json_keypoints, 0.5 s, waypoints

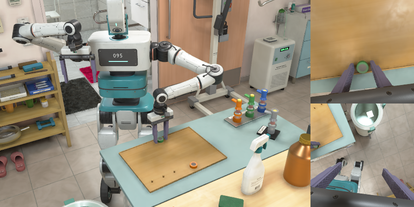R 321 -160 361, 0 0 -100, 1 -100 0, 128. L 329 223 21, 0 0 -100, 55 -84 0, 51. Base. Camera 1713 281 1030, -87 -5 -50, -5 100 -2
{"right": {"points": [320.5, -160.4, 480.7, 319.8, -86.1, 360.9, 321.2, -234.1, 360.5]}, "left": {"points": [329.1, 224.0, 141.0, 348.5, 193.9, 21.1, 309.7, 253.1, 20.8]}, "base": [0.0, 0.0, 0.000]}

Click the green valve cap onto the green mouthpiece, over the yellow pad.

{"left": {"points": [329.0, 224.1, 141.1, 341.3, 204.9, 21.2, 316.7, 242.3, 21.1]}}
